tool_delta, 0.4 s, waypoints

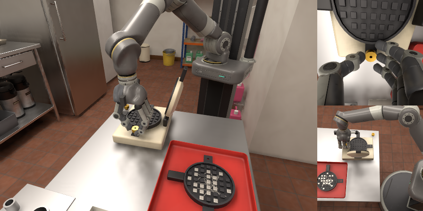R -90 411 544, 5 100 -2, 97 -5 -23, 24, tips 0 -23 175, 30 19 177, 0 24 178, -30 20 177. Base. Camera 497, 0 51 86, 100 0 0

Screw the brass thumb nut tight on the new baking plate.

R501500500500495590485t500505498i500500500m500494499r500500500 B500500500
